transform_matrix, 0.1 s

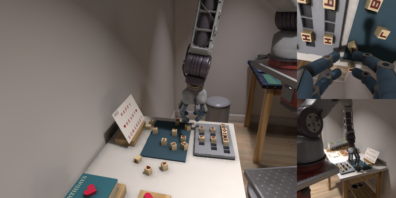R 625 99 71, -1 -33 -95, 100 -4 0, 22, tips 18 -19 146, 18 19 147, -18 18 146, -18 -18 146. Base. Camera 800 862 491, 0 -92 -40, -100 3 -6
matrix: 0.039 0.999 -0.010 0.625 0.945 -0.040 -0.326 0.099 -0.326 0.003 -0.945 0.071; gripper: 0.022; thumb: 0.018 -0.019 0.146; index: 0.018 0.019 0.147; middle: -0.018 0.018 0.146; ring: -0.018 -0.018 0.146
base: 0.000 0.000 0.000

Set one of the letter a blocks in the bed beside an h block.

matrix: -0.263 0.955 0.137 0.675 0.854 0.297 -0.427 0.079 -0.448 0.004 -0.894 0.079; index: 0.018 0.019 0.146; middle: -0.018 0.020 0.146
